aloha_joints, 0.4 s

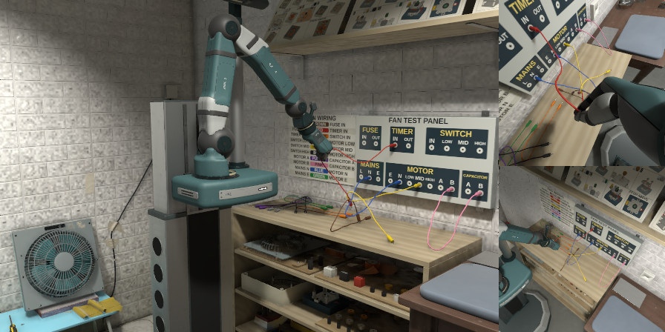R joints -81 0 137 10 90, 95 445 262, -53 53 -67, 84 21 -50, 0, tips 11 43 124, 17 50 125, 7 45 63. Torso joints 660. Base. Camera 1190 -801 457, -76 63 -14, 64 77 -1
[-1.417, -0.008, 2.399, 0.168, 1.569, 0.00, 0.011, 0.043, 0.124, 0.017, 0.050, 0.125, 0.007, 0.045, 0.063, 0.660, 0.000, 0.000, 0.000]

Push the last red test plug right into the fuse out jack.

[-1.432, 0.000, 2.391, 0.158, 1.570, 0.00, 0.018, 0.072, 0.110, 0.023, 0.022, 0.110, 0.007, 0.045, 0.063, 0.660, 0.000, 0.000, 0.000]
